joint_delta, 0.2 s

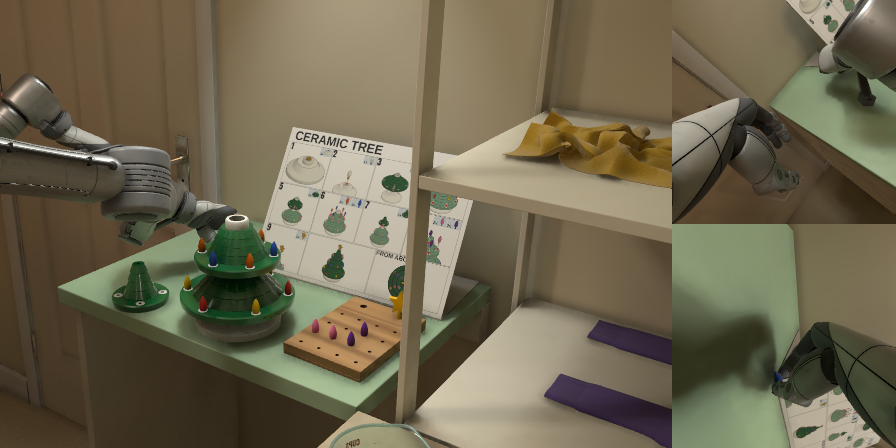R joints 76 10 -100 68 23 -72 54, 755 52 22, 39 -60 -70, 84 54 0, 0, tips 17 39 134, 17 63 136, 7 47 71, -11 45 64. L joints 45 79 -63 138 34 -69 81, 545 288 131, 1 0 -100, -100 0 -1, 44, tips 14 -21 134, 25 -81 135, 7 -81 135, -11 -44 71. Torso joints 820. Base. Camera 86 -1229 655, 54 76 -36, 82 -57 2

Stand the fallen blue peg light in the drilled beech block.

R500502501503500499500499t500506498i501493498m500500500r500500501 Lt500500500i500500500m500500500r500500500 B500500500
